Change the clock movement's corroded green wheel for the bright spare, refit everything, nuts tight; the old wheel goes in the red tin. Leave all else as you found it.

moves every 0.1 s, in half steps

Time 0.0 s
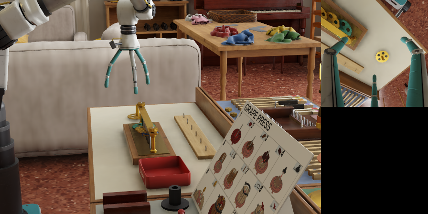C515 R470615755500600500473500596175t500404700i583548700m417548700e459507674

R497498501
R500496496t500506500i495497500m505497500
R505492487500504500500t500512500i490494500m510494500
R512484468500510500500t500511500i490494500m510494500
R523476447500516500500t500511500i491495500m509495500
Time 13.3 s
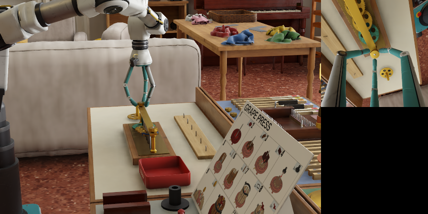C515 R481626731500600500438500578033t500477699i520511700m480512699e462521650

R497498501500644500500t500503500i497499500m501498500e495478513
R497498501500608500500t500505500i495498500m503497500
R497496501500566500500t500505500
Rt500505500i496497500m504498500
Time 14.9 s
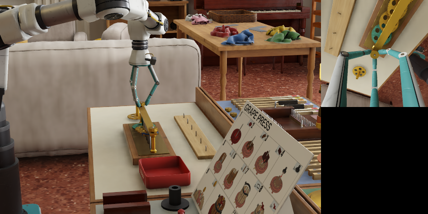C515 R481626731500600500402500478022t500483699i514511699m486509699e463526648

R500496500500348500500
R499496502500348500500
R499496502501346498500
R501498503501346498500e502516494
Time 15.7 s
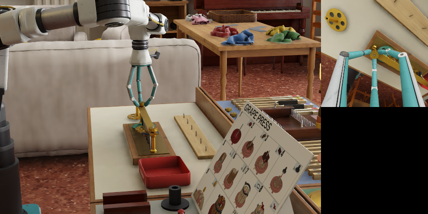C515 R481626731499600500530500404021t500483699i513510699m485508699e464532647

R499496502500348500500
R499496502500346500500
R499498504502346501500i490487495m515494495e501514496
R499498504502346501500
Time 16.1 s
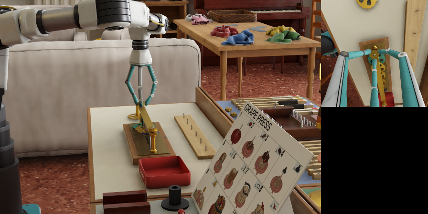C515 R481626731500600500590500457021t500482699i514509699m486508699e464534646

R499496504500348500500
R499496504500348500500
R499496504500346500500e501508498
R497498503500346500500
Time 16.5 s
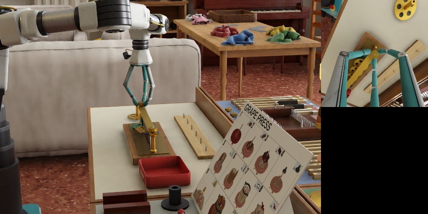C515 R482626731500600500593501536021t500482700i515508699m487508699e464536646

R497496503500354500500m512494495
R497498503500392500500
hold
R497496501500472500500
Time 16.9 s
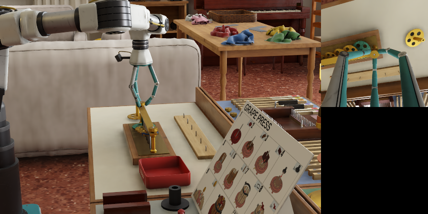C515 R482626731500600500553500585021t500482700i515508699m487508699e465537646

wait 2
Ri487489495m511493496
hold
Rt500510497i490492496m508494497
R497498501500504500500t500503499i497497499m503498499
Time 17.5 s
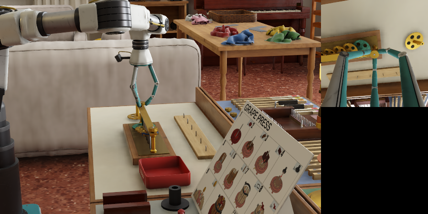C515 R482626731500600500549500587022t500482700i516509700m487508699e465537646

R496498500500506500500t500499500i501500500m500501500
R496498500500510500500t500499500i501500500m499501500
R496498500500520500500t500498500i501501500m499501500
R497498501500556500500t500498500i502501500m498501500
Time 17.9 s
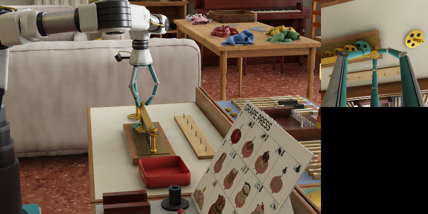C515 R481626731500600500555500583026t500479700i517510700m485510699e464537645

R497498501500596500500t500496500i503502500m497501500e499492502
R497498501500626500500
R497496501500642500500t500499500m498501500
R497496501500648500500m498501500
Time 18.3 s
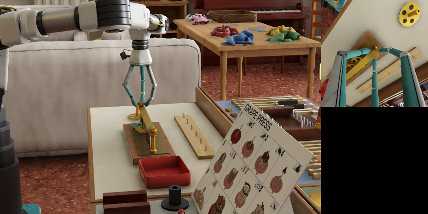C515 R481626731499600500594501533033t500476700i520511700m482511699e464536646

R497498501498650499500e498488499
R497498501498650499500m498500500
R497498501498652499500
R497496501500652500500
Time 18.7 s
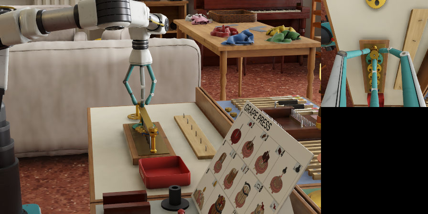C515 R481626731499600500589500454034t500477700i520511700m480512699e464534646

R497498501501652498500e498490499
R497498501501652498500
R497498501500652500500
R497498501500652500500e497484501
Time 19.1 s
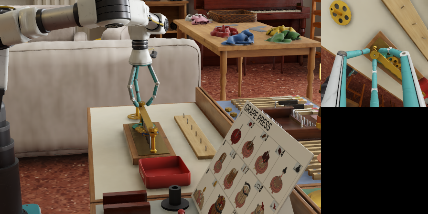C515 R481626731500600500527501404034t500477700i520511700m480512699e464532646

R498498499500650500500
R497498501498650499500
R497496501500652500500
R499496502500652500500e498486506
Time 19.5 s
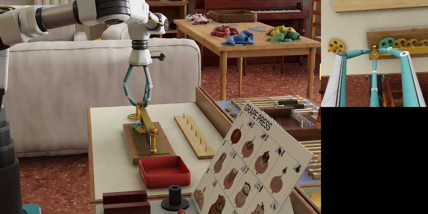C515 R481626731500600500448500414034t500477700i520511700m480512699e464529647

R499496502500652500500
R497498501500650500500
R497500503500650500500e498484506
R497498501500652500500
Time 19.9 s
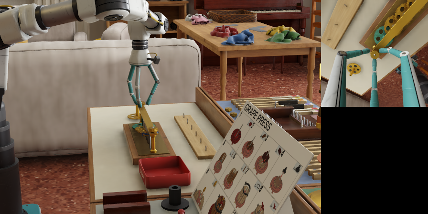C515 R481626731500600501402500478034t500477700i520511700m480512699e463527648

R497498501498652499500
R497496501500652500500
R497496501500652500500e496478509
R497498501500652500500
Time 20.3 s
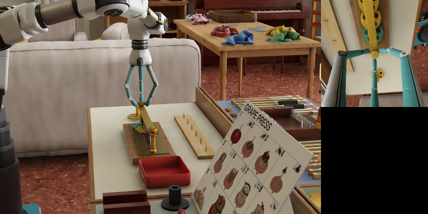C515 R481626731500600500418500557034t500477700i520511700m480512699e463523649

R497498501500652500500
R497498501500650500500
R497498501500644500500t500503500i497498500m502499500
R499498502500608500500t500505500i495497500m504498500e496480511
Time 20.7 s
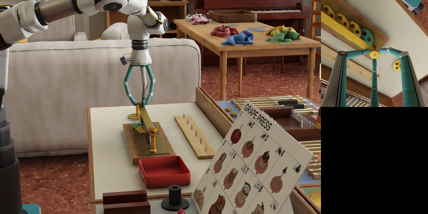C515 R481626731500600500483500598030t500479700i519510700m481511699e462520651

R497496501500568500500t500505500i495497500m504498500
R497498501500530500500t500505500i495497500m504498500
R497498501500500500500t500501499i499500499m504498500
R497498501500454500500t500500499m504498500
